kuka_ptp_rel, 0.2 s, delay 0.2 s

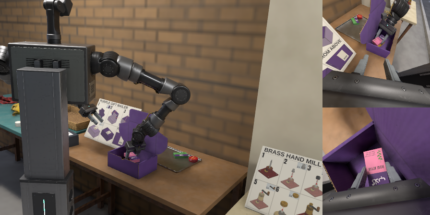R joints 20 72 -111 119 32 -29 -134, 221 -364 63, 44 25 -86, 49 -87 0, 51. L joints 44 5 -62 93 -70 -10 -141, 343 -148 226, -33 -72 -61, -91 41 0, 45. Torso joints 924. Base. Camera -1390 -499 787, 97 -1 -25, 0 -100 5

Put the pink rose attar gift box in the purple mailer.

R: PTP_REL {A1 -0.15, A2 -0.44, A3 0.09, A4 -0.70, A5 -0.03, A6 0.19, A7 0.24}
R: GRIP(41.2)
L: PTP_REL {A1 0.01, A2 -0.02, A3 0.00, A4 -0.06, A5 0.00, A6 0.02, A7 -0.03}
